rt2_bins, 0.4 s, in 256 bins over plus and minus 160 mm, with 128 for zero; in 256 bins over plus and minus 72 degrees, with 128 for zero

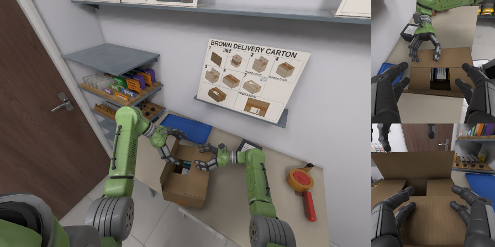R 565 28 141, 6 95 -30, 100 -7 0, 75, tips 18 -45 147, 18 45 147, -18 45 147, -18 -47 147. L 510 123 250, 13 -66 -74, -98 3 -21, 108, tips 19 66 147, 18 -58 146, -18 -59 147, -18 56 146. Base. Camera 110 15 786, 72 14 -68, 19 -98 0

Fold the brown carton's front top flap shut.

0 128 128 128 128 128 128 103 128 128 128 128 128 128 128 129 128 128 129 128 140 171 125 104 139 132 89 128 117 127 128 135 128 128 135 128 128 123 128 128 128 128
